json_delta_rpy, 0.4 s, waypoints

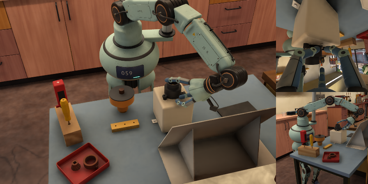R 438 192 168, -46 -60 -65, 49 -79 38, 59, tips 0 -15 146, 13 8 146, -71 41 147. Base. Camera 1325 11 886, -79 2 -61, 4 100 -3

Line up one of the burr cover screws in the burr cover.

{"arm": {"position": {"x": -0.8, "y": -0.3, "z": -6.6}, "thumb": {"thumb_x": 0.0, "thumb_y": -0.6, "thumb_z": 0.1}, "index": {"index_x": 0.2, "index_y": 0.0, "index_z": 0.1}, "middle": {"middle_x": 0.1, "middle_y": 0.0, "middle_z": 0.0}}, "base": {"forward": -0.1, "left": 0.2, "turn_left": 0.0}}
